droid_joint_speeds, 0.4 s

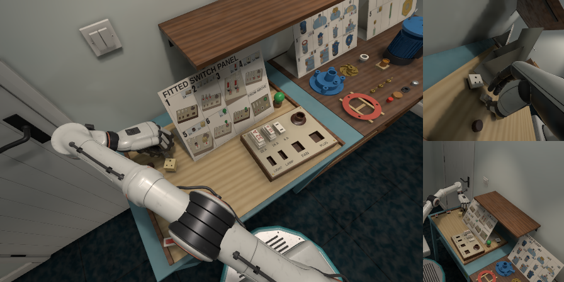R joints -32 56 43 -91 134 56, 695 207 63, -12 -20 -97, 19 -97 18, 25, tips 21 44 176, 34 90 178, 9 89 178, -14 57 93, -31 55 85. Torso joints 370. Base. Camera 262 146 701, 49 -17 -85, -46 -89 -9

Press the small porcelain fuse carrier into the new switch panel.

[0.00, -0.46, 0.63, 0.57, -0.66, 0.76, 0.87, 0.002, 0.016, -0.003, -0.001, -0.009, -0.002, 0.000, -0.008, -0.002, 0.000, 0.000, -0.006, 0.000, 0.001, -0.005, 0.000, 0.000, 0.000, 0.000]
